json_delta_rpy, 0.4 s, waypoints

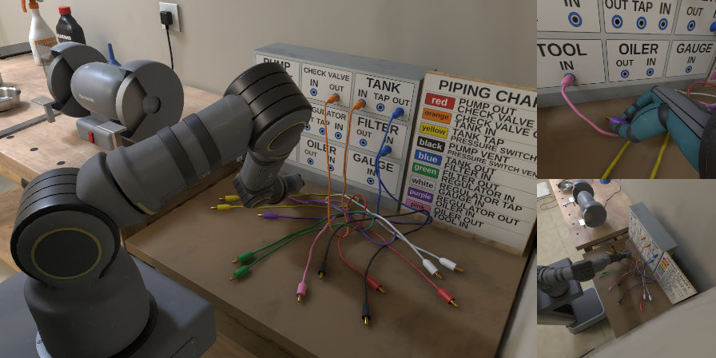R 597 75 10, 46 55 -70, 81 -57 9, 2, tips 16 28 104, 13 49 105, 6 37 56. Base. Camera -118 -407 550, 69 51 -51, 59 -81 -1

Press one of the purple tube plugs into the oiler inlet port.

{"arm": {"position": {"x": -4.3, "y": -5.4, "z": 24.4}, "rotation": {"roll": -0.1, "pitch": 0.1, "yaw": -0.1}, "grip": 0.00, "thumb": {"thumb_x": -1.7, "thumb_y": 17.1, "thumb_z": -6.0}, "index": {"index_x": 2.9, "index_y": -17.7, "index_z": -7.9}, "middle": {"middle_x": 0.0, "middle_y": 0.0, "middle_z": -2.0}}}
